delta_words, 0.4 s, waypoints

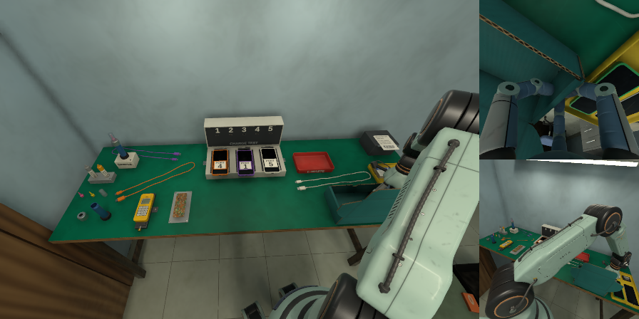R 580 680 402, 2 99 -16, 99 0 11, 9, tips 0 -16 132, 9 6 132, -9 6 132. Base. Camera 720, 0 74 67, 100 0 0

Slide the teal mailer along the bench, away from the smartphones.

R down 3 open 7t500495500i504502500m496502500
